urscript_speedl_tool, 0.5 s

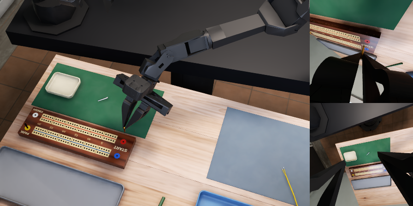R -163 638 702, -1 100 3, 96 2 -28, 66. L -94 831 489, -49 68 -54, 82 17 -54, 4. Camera 1754, -2 83 55, 100 3 0

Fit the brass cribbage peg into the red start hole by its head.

speedl(in_tool([0.000, 0.000, 0.000, 0.00, 0.00, 0.00]), a=5) # right
rq_move(0) # right
speedl(in_tool([-0.002, 0.007, 0.032, 0.08, -0.14, 0.45]), a=5) # left
rq_move(245) # left
